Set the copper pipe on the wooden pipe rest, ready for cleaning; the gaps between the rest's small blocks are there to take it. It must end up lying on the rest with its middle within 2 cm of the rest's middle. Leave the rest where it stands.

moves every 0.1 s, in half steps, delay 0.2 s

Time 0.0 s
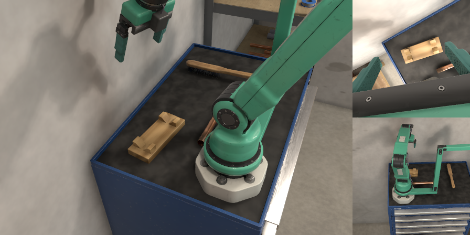C542 R477594420471594520566505575110

hold
R508504504499506498500
R517512511496514498500
R537530523492530496500
R558548536487546492500
R574566547483560489500
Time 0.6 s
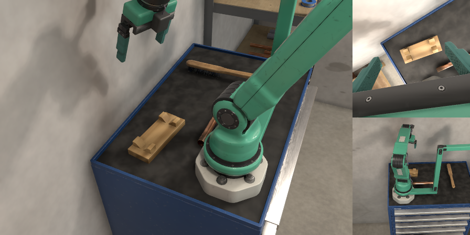C542 R479596422473594520572506569110

R582576551482568491500
R586584553482570491500
R586588553482570491500
R585592552481570493500
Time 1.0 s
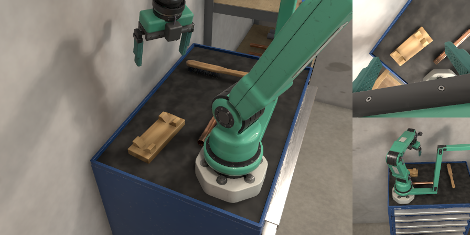C542 R490607428484597518590507542110

R584594550481570493500
R582598547481568493500
R579602543481566493500
R572600539481562493500
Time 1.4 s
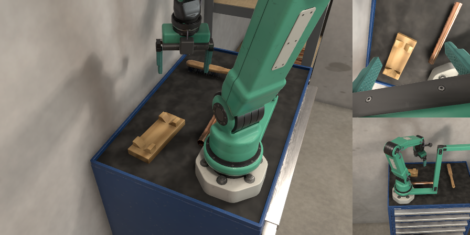C542 R504623436495599511600505501110

R562592531482556495500
R546576522485546496500
R530556516488532496500
R516534509492518498500
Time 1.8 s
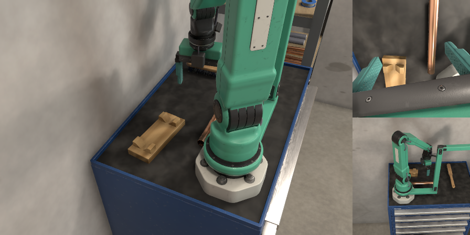C542 R516639442500600500594500466110

R505516504497508499500
R501504502
hold
hold
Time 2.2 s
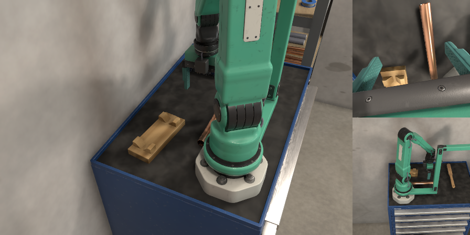C542 R519645444501600496589497455110

R500514500
R499532498
R499556496
R499572496
R501572497
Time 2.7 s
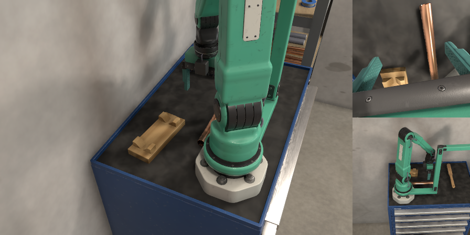C542 R519647444501600496589497455110

R501564497
R501544497
R501530497
hold
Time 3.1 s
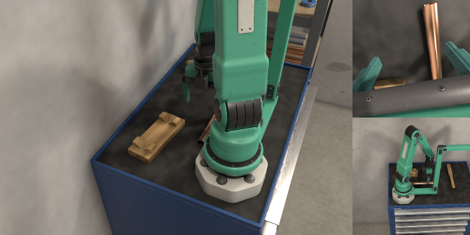C542 R519660443501600496589497455110

R500508500
hold
R500500500
hold
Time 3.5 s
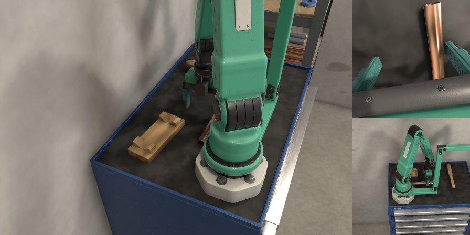C542 R519663443501600496589498455110

hold
R500500500500500500460
R500500500500500500460
R500500500500500500460
R500500500500500500460
R500500500500500500460
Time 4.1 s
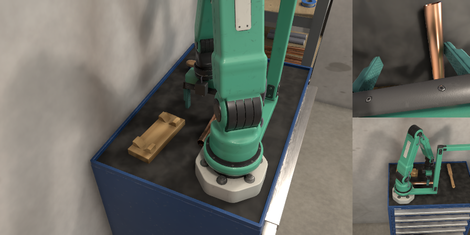C542 R519663443501600496589498455084

R500500500500500500460
R500500500500500500460
R500500500500500500473
hold
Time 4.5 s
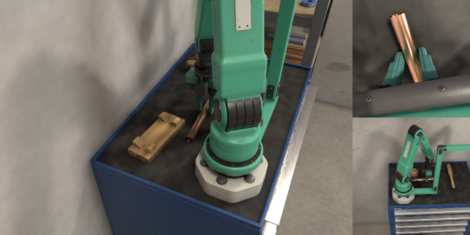C542 R519663443501600496589498455021

hold
R500492500
R500480500
R492462496499502498500
R475442488497504499500
R455434475496508498500
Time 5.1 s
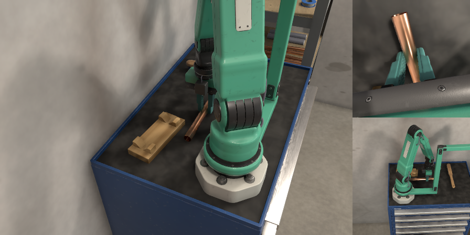C542 R519662443501600496589498455021

R436438461494514494500
R422452451493520493500
R415462444493520490500
R417472445495516489500
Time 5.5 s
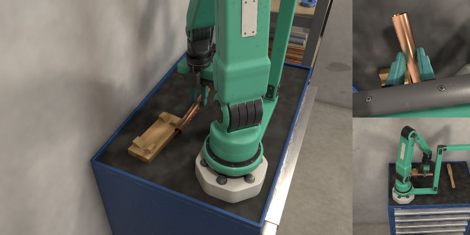C542 R512652439502600494587496452021

R426478446496510491500
R442484457497504492500
R461488471499498496500
R478494486499496498500
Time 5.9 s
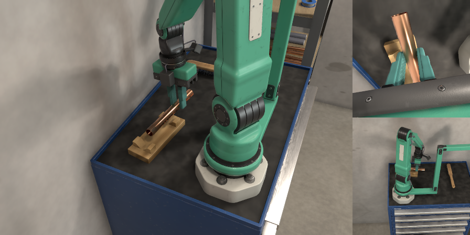C542 R495646428507599490581488443021

hold
hold
hold
hold
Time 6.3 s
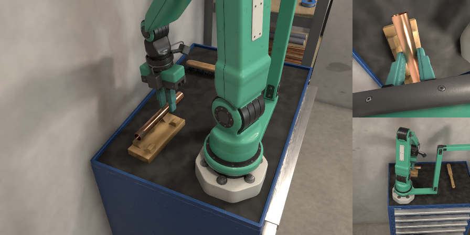C542 R491644426509599490582487444021

hold
R495504496500498500500
R490512492
R485526488499498498500
R485540488498500497500
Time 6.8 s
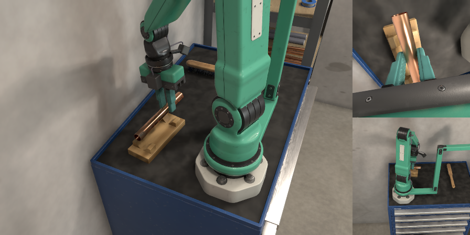C542 R491645425509599490582487445021

R488546493
R493546497
R497540499
R500532500
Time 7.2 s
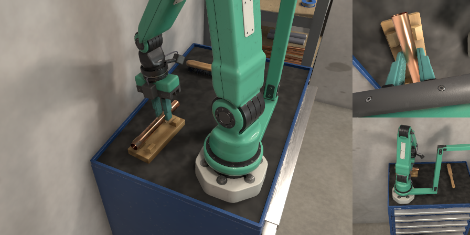C542 R488652424511599490582485445021

R500522500
R500514500
hold
hold
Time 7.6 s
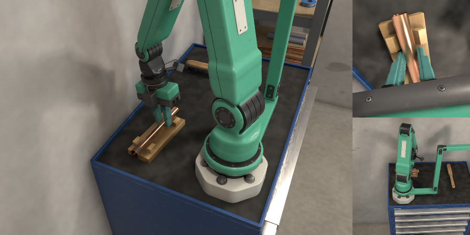C542 R488657423511599490582485445021

hold
hold
hold
hold
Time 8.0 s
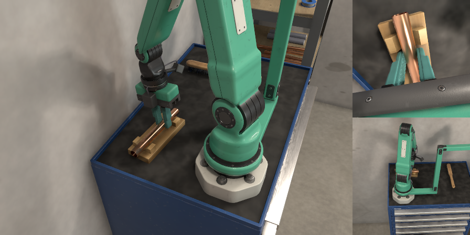C542 R488657423511599490582485445021

R501502502500500500517
hold
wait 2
R501500502
hold
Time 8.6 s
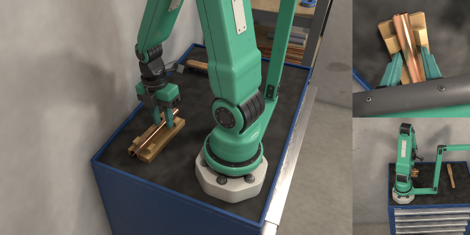C542 R488658423511599490582485445038

R498494501
R498484501
R497466502
R495442503
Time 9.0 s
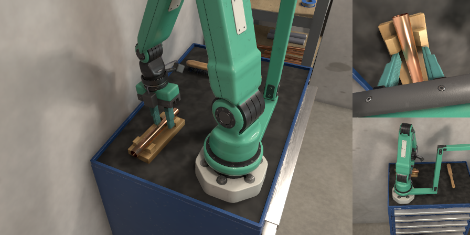C542 R488657424511599490582485445038

R493422507502500503500
R491408508507500507500
R491406508512500514500
R491410508516500516500
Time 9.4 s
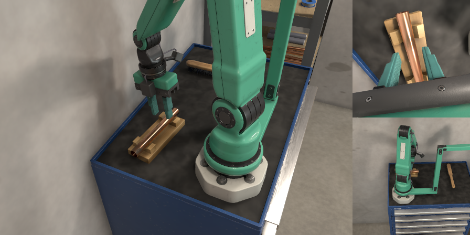C542 R487647424510599491582487445038

R494426506514500514500
R495444503
R498466501503500505500
hold
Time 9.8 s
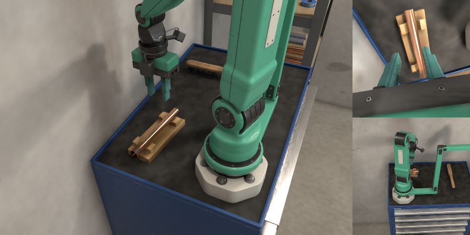C542 R486632426501600499583499444038

hold
hold
hold
hold
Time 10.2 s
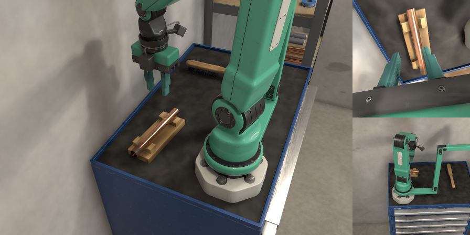C542 R486629426500600500583500444038

hold
hold
hold
hold
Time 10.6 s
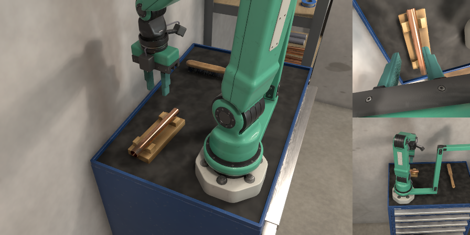C542 R486629426500600500583500444038

hold
hold
hold
hold
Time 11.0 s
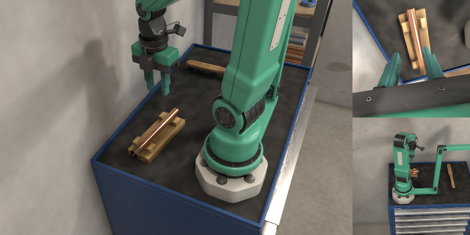C542 R486629426500600500583500444038

done
